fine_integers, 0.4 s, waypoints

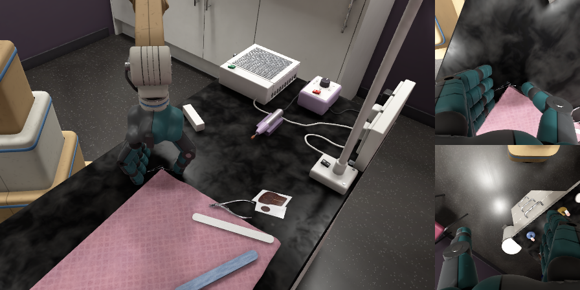R 661 -241 967, 0 0 -100, 0 100 0, 156, tips 0 -96 181, 43 93 184, 14 93 184, -14 93 184, -43 93 184. L 329 496 780, 1 0 -100, 17 99 1, 63, tips 0 45 180, 43 -43 184, 14 -43 184, -14 -43 184, -43 -43 184. Camera 896 525 1389, -71 13 -69, 13 99 6
66098,-24089,96732,31,-31389,49,15640,0,-9582,18064,4273,9285,18368,1424,9285,18368,-1424,9285,18368,-4273,9285,18368,32851,49575,77966,2685,31226,87,6266,0,4546,18047,4273,-4300,18369,1424,-4300,18369,-1425,-4301,18369,-4273,-4300,18369

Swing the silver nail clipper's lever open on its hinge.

66105,-24087,96724,31,-31400,32,15640,0,-9581,18064,4273,9284,18368,1424,9284,18368,-1424,9284,18368,-4273,9284,18368,32795,49184,77876,2881,31221,63,5414,0,3942,17948,4273,-3997,18270,1424,-3997,18270,-1424,-3997,18270,-4273,-3997,18270
